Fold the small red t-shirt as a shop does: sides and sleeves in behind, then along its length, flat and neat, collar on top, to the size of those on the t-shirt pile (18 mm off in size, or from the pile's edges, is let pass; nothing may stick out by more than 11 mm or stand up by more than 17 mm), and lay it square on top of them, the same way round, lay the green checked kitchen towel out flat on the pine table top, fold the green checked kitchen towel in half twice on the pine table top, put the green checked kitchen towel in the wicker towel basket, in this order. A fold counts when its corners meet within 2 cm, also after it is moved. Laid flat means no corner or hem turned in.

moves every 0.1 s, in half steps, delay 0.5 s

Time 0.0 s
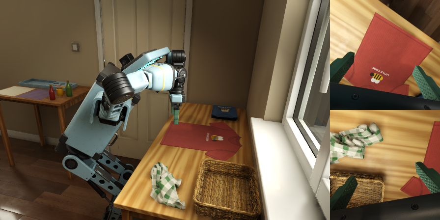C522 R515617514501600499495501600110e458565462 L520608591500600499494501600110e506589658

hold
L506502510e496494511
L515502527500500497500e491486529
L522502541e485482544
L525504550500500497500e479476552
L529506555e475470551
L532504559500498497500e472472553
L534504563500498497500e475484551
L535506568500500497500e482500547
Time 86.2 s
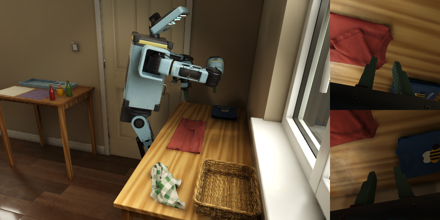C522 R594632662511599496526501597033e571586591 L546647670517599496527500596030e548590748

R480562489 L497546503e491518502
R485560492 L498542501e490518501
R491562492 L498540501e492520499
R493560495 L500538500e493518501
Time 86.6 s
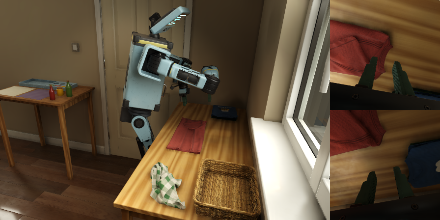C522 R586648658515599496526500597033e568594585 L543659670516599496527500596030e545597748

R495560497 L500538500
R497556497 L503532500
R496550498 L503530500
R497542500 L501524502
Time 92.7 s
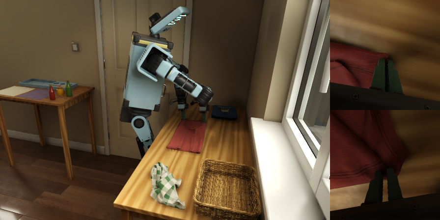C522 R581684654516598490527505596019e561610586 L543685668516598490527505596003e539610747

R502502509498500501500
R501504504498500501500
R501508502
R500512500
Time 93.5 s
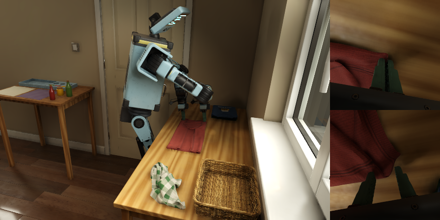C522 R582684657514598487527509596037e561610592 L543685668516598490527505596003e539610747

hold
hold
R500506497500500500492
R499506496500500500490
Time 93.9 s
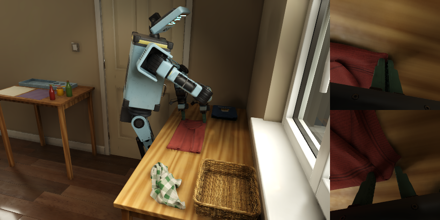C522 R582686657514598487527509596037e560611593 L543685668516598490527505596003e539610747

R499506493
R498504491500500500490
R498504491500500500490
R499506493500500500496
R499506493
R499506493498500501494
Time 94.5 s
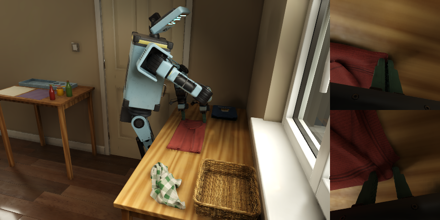C522 R582686657514598487527508596027e560611592 L543685668516598490527505596003e539610747

R498506491
R499506493500500500497
R499506493
hold
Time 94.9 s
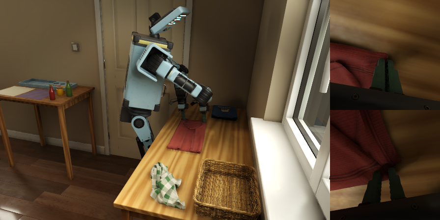C522 R581686656515598488527508596015e560611591 L543685668516598490527505596003e539610747

R500506494500500500495
hold
hold
hold
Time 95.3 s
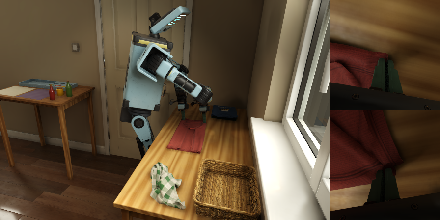C522 R581686655514598487527508596003e560611590 L543685668516598490527505596003e539610747

hold
hold
hold
R500498497498500501510
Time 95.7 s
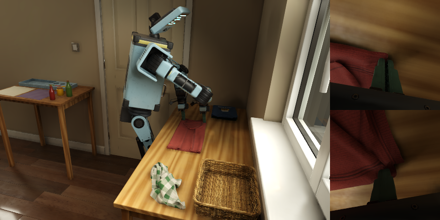C522 R581686655514598488527508596000e560611589 L543685668516598490527505596003e539610747

R500490497498500504500e507488499
R502484499501500504500
R501482502501500504508
R500488503501500507500
R502492506504502507507
R505496506504502507500
R505498506502500509507
R504498507503500510500
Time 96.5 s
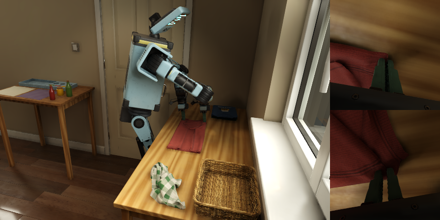C522 R581683654512599488526509596018e561609589 L543685668516598490527505596003e539610747

R504498507505500509508
R502500506505502509500
R501500504502502509500
R501500502501500504500
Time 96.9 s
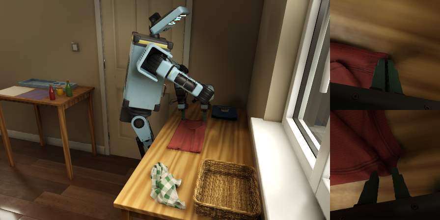C522 R582682655506599490527508596031e562609589 L543685668516598490527505596003e539610747

hold
hold
hold
hold
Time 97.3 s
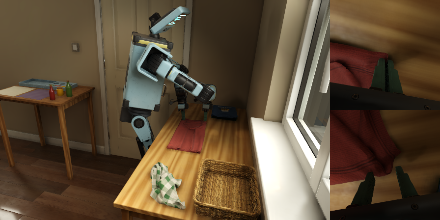C522 R582682657499600493527507596040e562609590 L543685668516598490527505596003e539610747

R500502497
hold
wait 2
R500506500
R498510501498500501500
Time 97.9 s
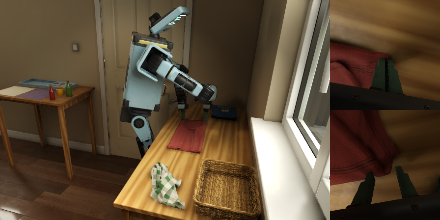C522 R583682657498600493527507596040e562609590 L543685668516598490527505596003e539610747

R498512501
R498514501
R497516500
R497516500498500501497
R498512501
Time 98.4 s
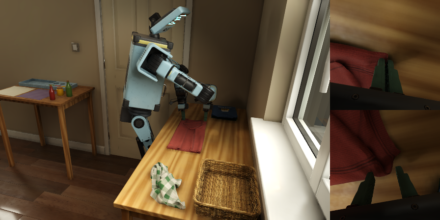C522 R582682657498600493527507596040e561609590 L543685668516598490527505596003e539610747

R498510501
hold
R500504500
hold
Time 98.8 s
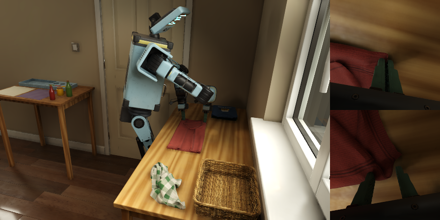C522 R582686657498600492527508596040e561611591 L543685668516598490527505596003e539610747

hold
hold
hold
hold
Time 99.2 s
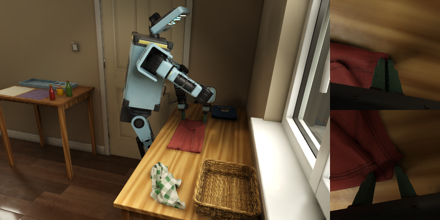C522 R582687657497600491527509596037e561611592 L543685668516598490527505596003e539610747

R500506500
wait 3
R499506498500500500495
R499506496497500500490
R499506496496500501500
R499506496496500501496
R499506496496500501500
R499506493496500501494
R499508493496500501500
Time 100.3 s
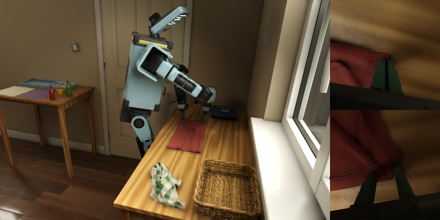C522 R582687656497599490527510596028e561611592 L543685668516598490527505596003e539610747

R499508493496500501494
R498508491494500502500
R498508491494500502494
R497508490491500502500
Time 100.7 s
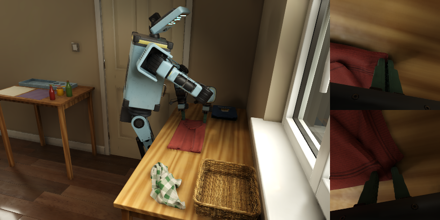C522 R581687656496599486526514595020e561611594 L543685668516598490527505596003e539610747

R498508489491500502494
R498508489493500504495
R498508491494500502500
R499508493494500502500
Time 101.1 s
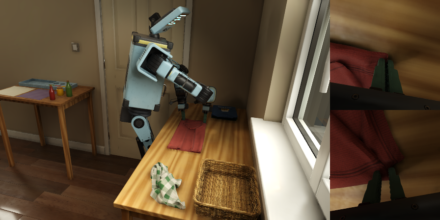C522 R581687655495599483526517595011e561611595 L543685668516598490527505596003e539610747

R499508493496500501500
R499510493497500500490
hold
hold
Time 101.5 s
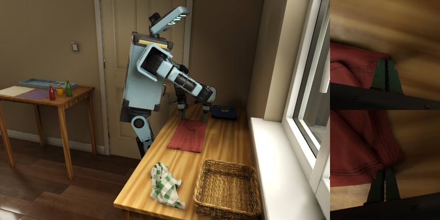C522 R581686654494597478526523594005e561610597 L543685668516598490527505596003e539610747

R499510496
hold
hold
hold
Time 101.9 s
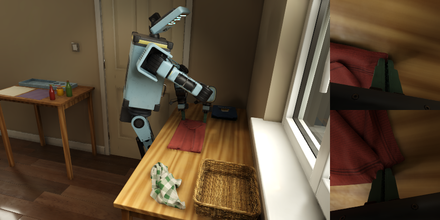C522 R581686653494597477526524594003e561610597 L543685668516598490527505596003e539610747

hold
R502500496503500497500 L502496499
R502488496506500495500e506490479 L502486499503500500500
R502476496508500493500e508484475 L503474497
R503468495508500493500 L503466497
R503464497508500493500 L503462497503500500500
R502462496506500492500 L503462497
R503458497506500492500 L503460497e515476495
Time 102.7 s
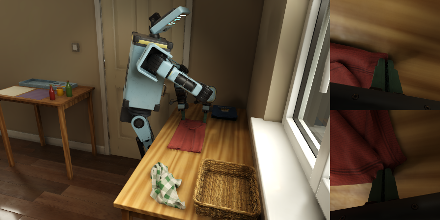C522 R581685653496598479526522594002e562609595 L543684668516598491527505596003e540610746

R505458496508500493500 L503458497502500499500
R502460496508498493500 L503458497503500500500
R503460497509498492500 L503460497503500500500
R503462497509500492500 L502464499
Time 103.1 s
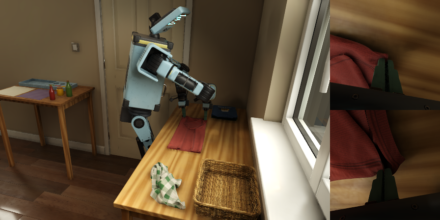C522 R581678653501599484527515595002e563606589 L544677667516598492527503596003e542606746

R502466499508500493500 L502468499503500500500
R502470499505500493500e504482483 L502472499
R502476499505500493500 L502476499502500499500
R502488499 L503488500
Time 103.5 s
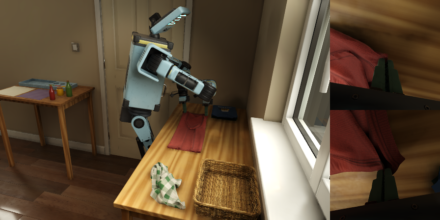C522 R582667652508599491527507596002e564602583 L545666666516598494527502596003e545601745

L500498500
hold
hold
hold
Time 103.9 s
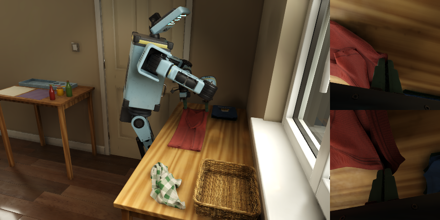C522 R583660652513599495527501596002e564599579 L545659666517598495527500596003e546598744

hold
hold
L500502497
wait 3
R500500500
hold
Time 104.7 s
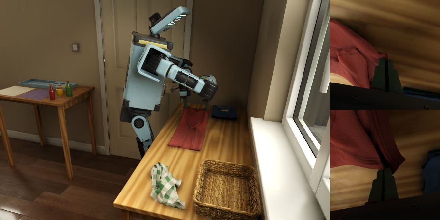C522 R583660651513599496527501596002e564599579 L545659666517598495527500596003e546598744

R502496499 L500496500
R502484496503500500500 L500484497503500500500
R502472493504500499500 L502470493
R502464490503500497500 L502464490503500500500e513474484
R502460487 L502460490503500500500
R502456487502500499500 L502454490503500497500
R502454487503500497500 L501452489504500499500
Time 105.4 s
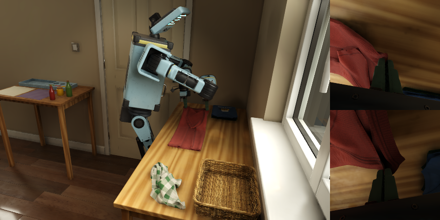C522 R583658651513599496527500596002e564598578 L545658666517598496527499596003e547597743

R504450489 L502450487
R502448487502500499500 L505448488503500500500
R504448489503500497500 L505446488504500499500
R505448488503500497500e503468485 L504444489
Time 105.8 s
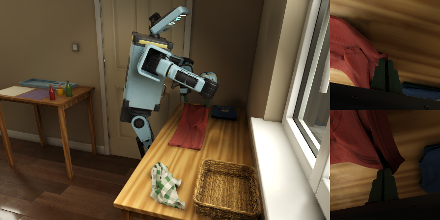C522 R584651649515599498527498596002e565595574 L546650664517598497527498596003e550592740

R506446489503500497500 L505444490504500499500
R506446492 L506446492504500499500e510456484
R506450495503500500500 L508448493504500499500e510442487
R507450496504500499500 L510450497e508438491
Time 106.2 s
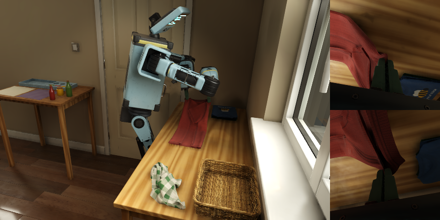C522 R584639646517599500527495596002e565590571 L546638661518598500527495596003e552586735

R510448497 L511450498504500499500e505444493
R511450498503500497500 L511448498504500499500e502438493
R516446500503500497500 L514446498504500499500e500434494
R516446500504500499500 L516446500504500499500e498450494
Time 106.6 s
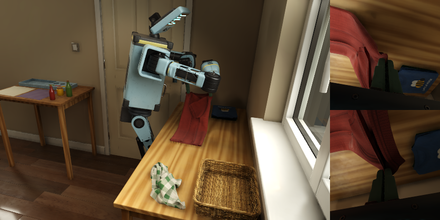C522 R586626644518598503527492596002e566583568 L548625659519598503527492596003e554576732

R518444500504500499500 L518444500504500499500e496446495
R520442499504500499500 L521442500504500499500e490432495
R520444499504500499500 L521444500504498499500e490444495
R521440500506500498500e501462502 L523440499506500498500e489450494
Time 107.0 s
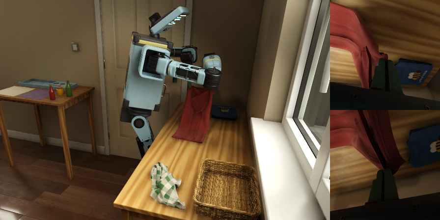C522 R588615644520598505527489596002e566578568 L550613658520598506527489596003e555562730

R521444500504500499500e500450497 L523442499506500498500e485442492
R524442500504500499500e500452500 L523442499506500498500e483444493
R524444500504500499500 L521446500504500499500e481446493
R523446499504500499500 L524446500504500499500e478444493
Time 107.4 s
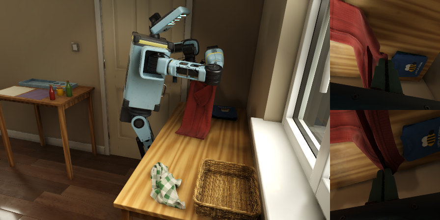C522 R593601644521597509527486595002e567572568 L555600658520598509526486595003e553549729

R521446500506500498500 L524446500504500499500e482454492
R521450500506500498500 L521450500504500499500e485466489
R521452500504500499500 L521452500506500498500e481462487
R520450501504500499500 L521452500505500496500e475454487
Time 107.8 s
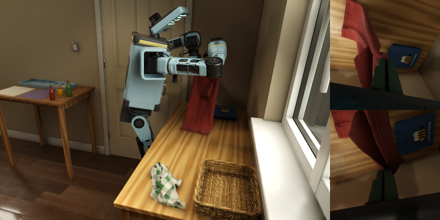C522 R597590644521597512526482595002e567562568 L559589658521597512527482595003e549537728

R517462501504500499500e498470504 L517460501504498499500
R516464500e494464500 L516462500504500499500
R514464498504500499500e494472502 L514466498504500499500e481472487
R511474501504500499500e498484504 L511474501503500497500e478466490
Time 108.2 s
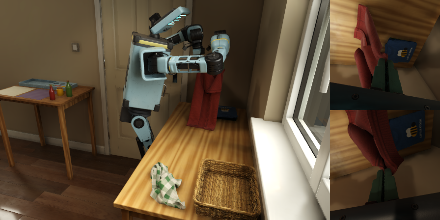C522 R602579644523596516526478594002e567557570 L564577658522596515527479594003e545528725

R504488502 L506486500e489484496
Le499498498
hold
R502500499
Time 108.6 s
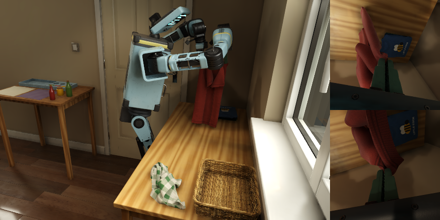C522 R606570644523596518526476593002e567551571 L568568658523596519526476593003e541521722

hold
hold
hold
hold
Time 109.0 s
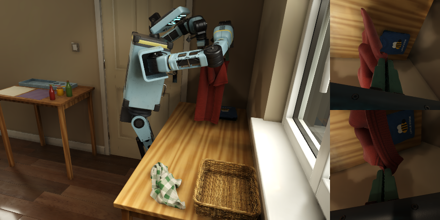C522 R607567644524595520526474593002e566549571 L569565658524595519526474593003e540519722

hold
hold
hold
hold
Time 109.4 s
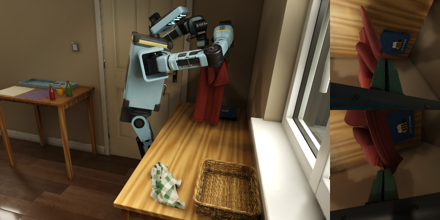C522 R607567644524595520526474593002e566549571 L569566658524595519526474593003e540519722

hold
hold
hold
hold
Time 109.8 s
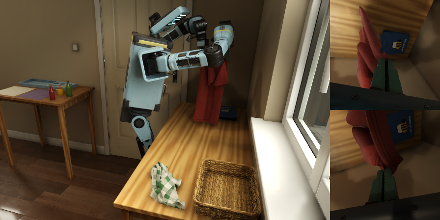C522 R607567644524595520526474593002e566549571 L569566658524595519526474593003e540519722

hold
hold
hold
hold
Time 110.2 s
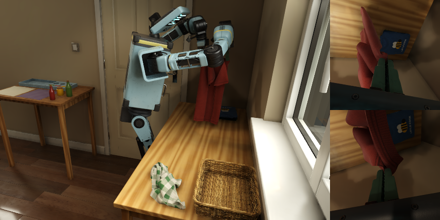C522 R607567644524595520526474593002e566549571 L569566658524595519526474593003e540519722

hold
hold
hold
hold
hold
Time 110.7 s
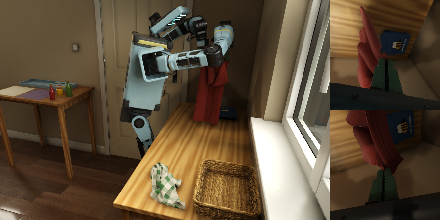C522 R607567644524595520526474593002e566549571 L569566658524595519526474593003e540519722

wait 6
B499499500
B498497500
B497494500
L499500498 B496490500
B494486500
B493483500
B491480500
B490477500
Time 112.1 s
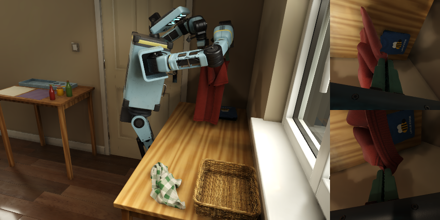C522 R606567643524595520526474593002e566549569 L568566657524595519526475593003e539519721

B488474500
B487472500
B486470500
B486468499
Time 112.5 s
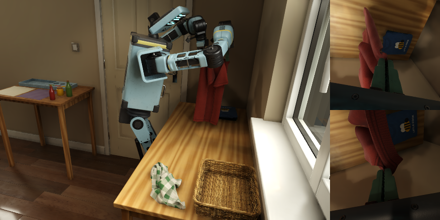C522 R605567636524595520526474593002e564549562 L567566650524595519526475593003e537519713

B485466499
B484464500
B483463500
R499500498 B483462500
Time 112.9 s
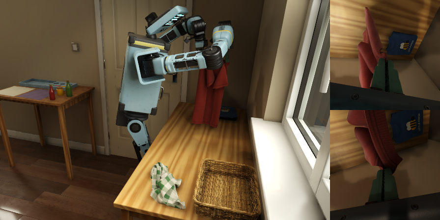C522 R601567623524595520526474593002e560549549 L563566638524595519526475593003e534519700

B483462500
B483462500
B484463500
B484463500
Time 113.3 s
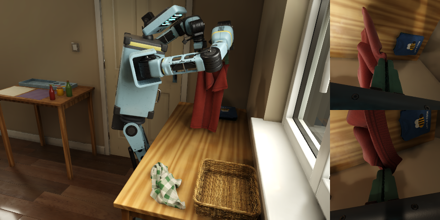C522 R596567605524595520526474593002e555549532 L558566619524595519526475593003e529519683

B484464500
B484466500
B485467500
B486469500
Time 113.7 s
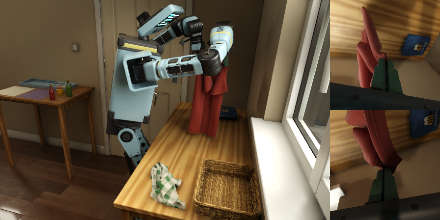C522 R591567589524595520526474593002e550550514 L553566603524595519526474593003e524519665

B488472500
B489474500
B490477500
B491480500
